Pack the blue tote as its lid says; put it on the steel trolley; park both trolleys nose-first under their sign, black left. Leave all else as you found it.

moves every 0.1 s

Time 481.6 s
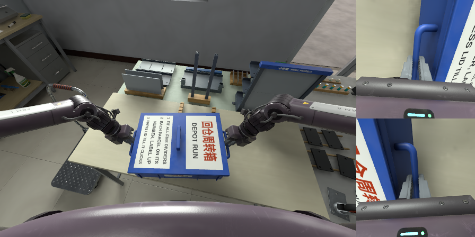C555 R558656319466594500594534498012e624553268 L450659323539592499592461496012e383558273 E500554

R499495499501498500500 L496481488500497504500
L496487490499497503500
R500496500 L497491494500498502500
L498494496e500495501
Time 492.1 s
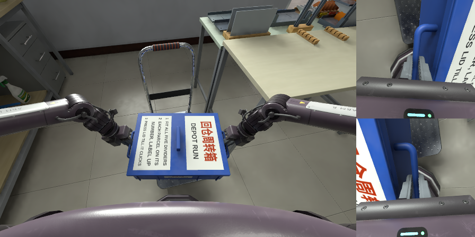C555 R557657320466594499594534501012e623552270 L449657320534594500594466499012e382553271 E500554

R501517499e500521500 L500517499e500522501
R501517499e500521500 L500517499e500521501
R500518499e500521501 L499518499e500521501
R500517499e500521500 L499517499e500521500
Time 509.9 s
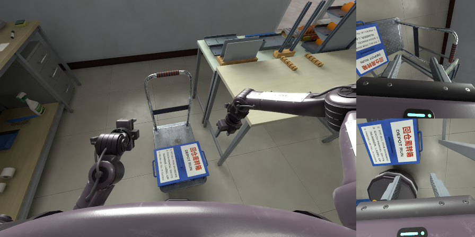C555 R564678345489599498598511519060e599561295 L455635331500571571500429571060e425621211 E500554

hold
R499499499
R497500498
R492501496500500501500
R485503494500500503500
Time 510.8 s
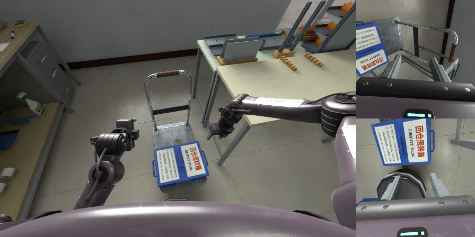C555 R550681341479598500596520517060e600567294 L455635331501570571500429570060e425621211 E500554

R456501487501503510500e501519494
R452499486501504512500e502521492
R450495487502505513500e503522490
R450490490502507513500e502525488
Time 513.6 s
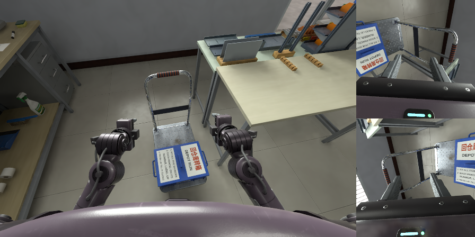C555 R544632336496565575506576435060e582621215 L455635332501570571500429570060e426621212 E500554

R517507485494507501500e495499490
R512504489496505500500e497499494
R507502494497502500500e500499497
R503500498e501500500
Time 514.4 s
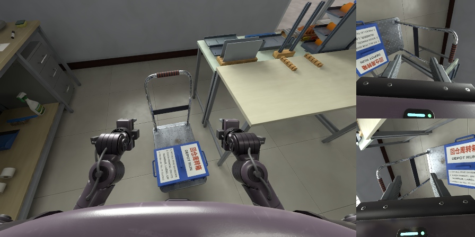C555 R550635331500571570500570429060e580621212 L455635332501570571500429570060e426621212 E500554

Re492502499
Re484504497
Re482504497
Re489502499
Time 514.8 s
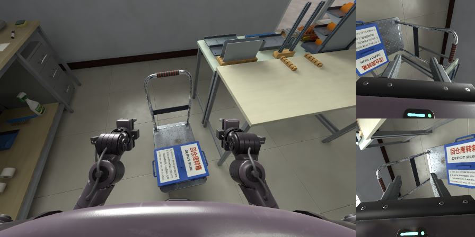C555 R550635331500571571500571429060e575622211 L455635332500570571500429570060e426621212 E500554

hold
hold
hold
E500488
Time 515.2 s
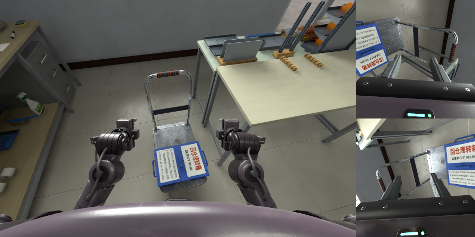C555 R550635331500571570500570429060e574622210 L455635332500570571500429570060e426621212 E500554

E500464
E500438
E500427
E500438
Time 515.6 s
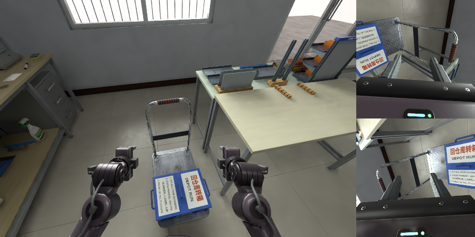C542 R550639329500571570500570429060e574627208 L455640329500570571500429570060e426626209 E500542

hold
hold
hold
hold
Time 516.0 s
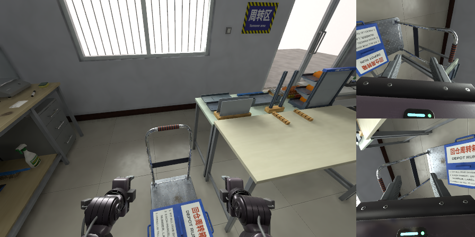C535 R550643328500571570500570429060e574630208 L455643328500570571500429570060e426629209 E500535

hold
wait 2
B499502499
B498511494
B495523488
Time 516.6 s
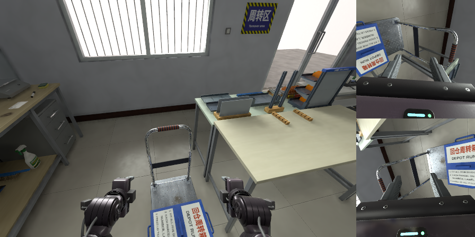C535 R549643328500571570500570429060e573630207 L454642328500570571500429570060e424629208 E500534

B492536482
B490546477
B489554473
B489558471
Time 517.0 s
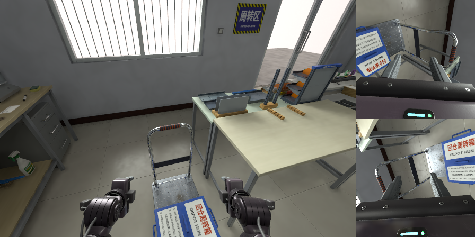C535 R550642328500571571500571429060e575630208 L455643328500570571500429570060e426629208 E500534

B488560470
B488559470
B489555472
B491548475
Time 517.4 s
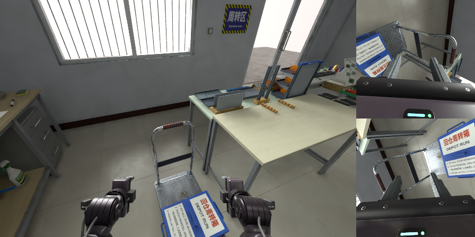C535 R550642328500571571500571429060e575630208 L455643329500570571500429570060e427629209 E500534

B492539480
B494527486
B497515492
hold
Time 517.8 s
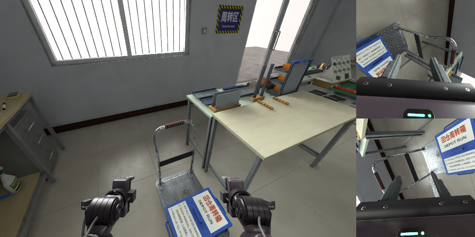C535 R551642328500571571500571429060e575630208 L456643329501570571500429570060e427629209 E500534

B501502498
B502505495
B502510492
B502514490
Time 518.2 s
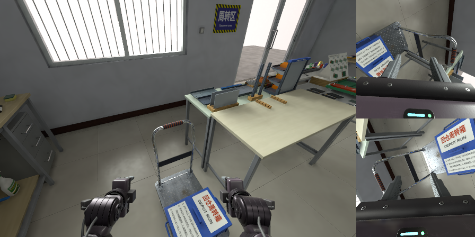C535 R550643328500571570500570429060e573630208 L455643328500571571500429571060e425629208 E500534

B503518487
B504522484
B505525481
B505527479
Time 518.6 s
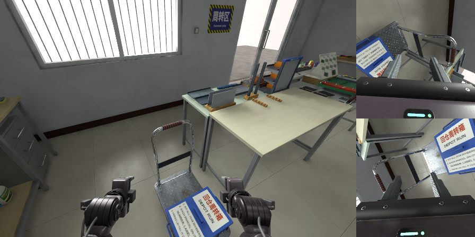C535 R550643328500571571500571429060e574630208 L455643328500570571500429570060e426629209 E500534

B506530477
B507534474
B508537471
B508540469
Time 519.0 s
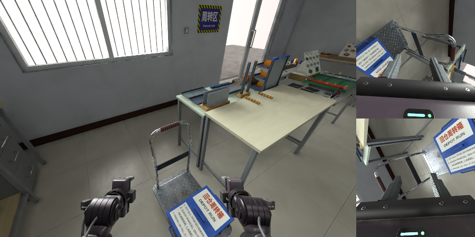C535 R550643328500571571500571429060e574630208 L455643328500570571500429570060e426629209 E500534

B509543467
B510545465
B511548463
B511550461
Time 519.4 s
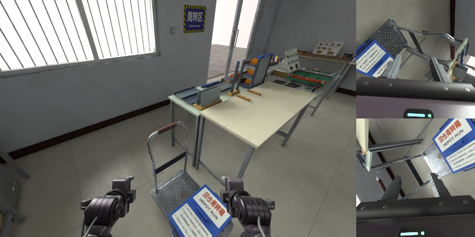C535 R550643328500571571500571429060e574630208 L455643329500570571500429570060e426629209 E500534

B512553459
B512555457
B513558455
B514560453
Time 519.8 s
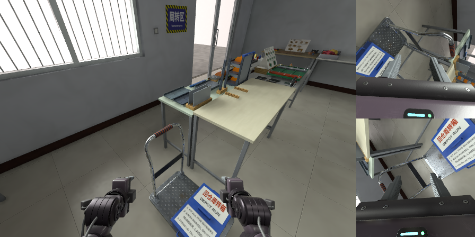C535 R550643328500571571500571429060e574630208 L455643329500570571500429570060e426629209 E500534

B514561452
B514563451
B515565450
B516567449
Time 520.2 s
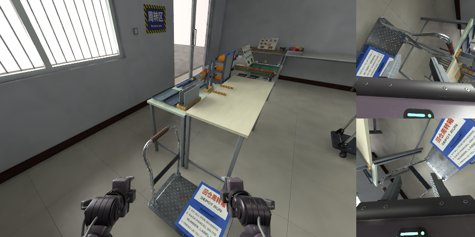C535 R550643328500571571500571429060e574630208 L455643329500570571500429570060e426629209 E500534

B516568447
B516568447
B516569446
B516570445
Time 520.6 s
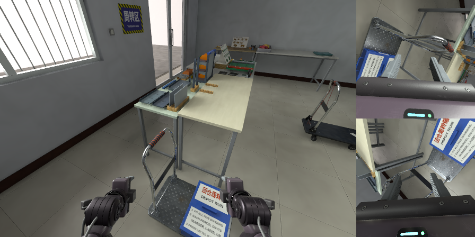C535 R550643328500571571500571429060e574630208 L455643329500570571500429570060e426629209 E500534

B517571445
B517572445
B517572444
B517571444
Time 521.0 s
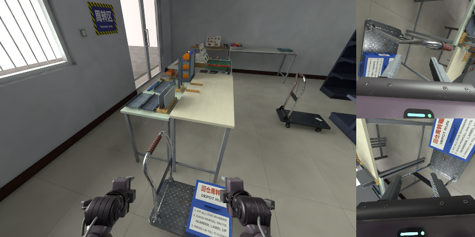C535 R550643328500571571500571429060e574630208 L455643329500570571500429570060e426629209 E500534

B517571444
B517571444
B516571445
B516570446
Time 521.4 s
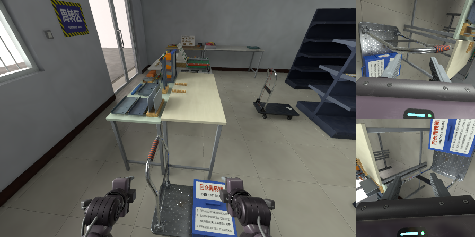C535 R550643328500571571500571429060e574630208 L455643329500570571500429570060e426629209 E500534

B516570446
B516569446
B516568447
B516566449
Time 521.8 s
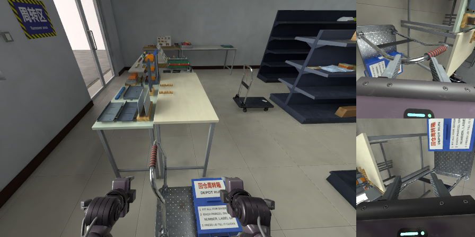C535 R550642328500571571500571429060e574630208 L455643329500570571500429570060e426629209 E500534

B515565450
B514563451
B514561452
B514560453
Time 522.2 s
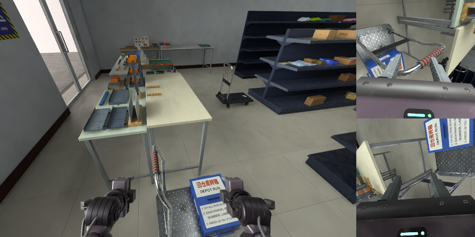C535 R550642328500571571500571429060e574630208 L455643329500570571500429570060e426629209 E500534

B513558455
B512556457
B512554459
B511551460
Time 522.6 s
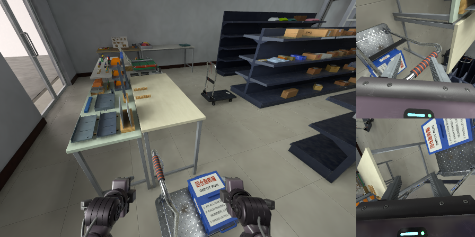C535 R550642328500571571500571429060e575630208 L455643329500570571500429570060e426629209 E500534

B511548462
B510546464
B509543467
B508540469
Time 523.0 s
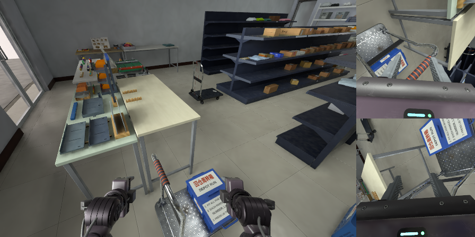C535 R550643328500571570500570429060e575630208 L455643328500571571500429571060e426629208 E500534

B508537472
B507534474
B507531476
B506527478
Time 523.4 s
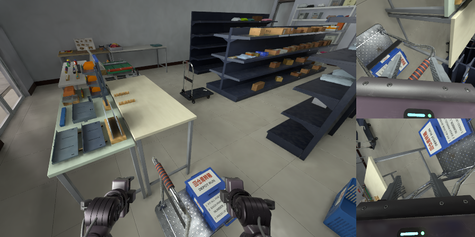C535 R550642328500571570500570429060e575630208 L455643328500570571500429570060e426629209 E500534

B505524481
B504521484
B503518487
B502514489
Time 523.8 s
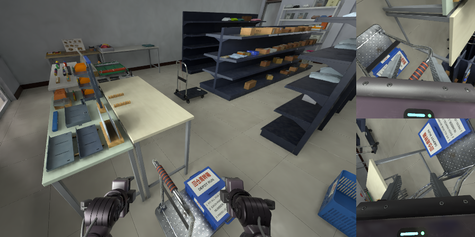C535 R550642328500571570500570429060e575630208 L455643328500570571500429570060e426629208 E500534

B502510492
B502507494
hold
hold
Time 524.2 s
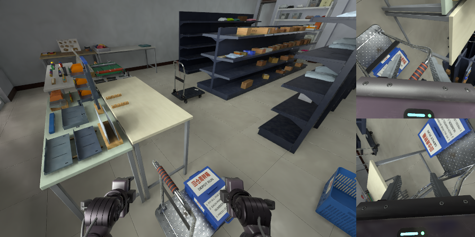C535 R550643328500571570500570429060e575630207 L455643328500570571500429570060e426629208 E500534

hold
hold
hold
hold
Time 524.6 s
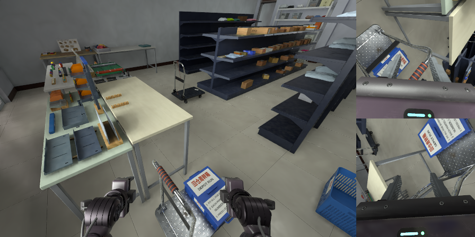C535 R550643328500571570500570429060e574630208 L455643328500570571500429570060e426629209 E500534

hold
B500505497
B501512492
B502520486
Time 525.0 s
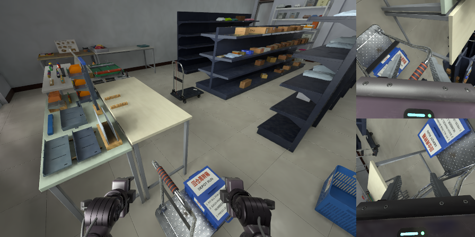C535 R549643328500571571500571429060e574630208 L455642328500570571500429570060e426629208 E500534

B503527480
B504535475
B505541471
B506547467
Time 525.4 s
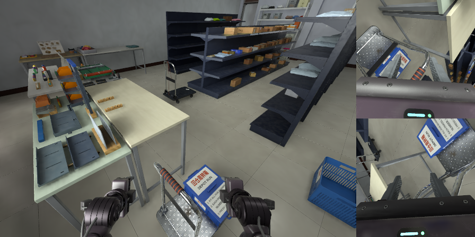C535 R550643328500571571500571429060e577630209 L455643328500570571500429570060e428629207 E500534

B507552463
B508557459
B509561456
B509564454
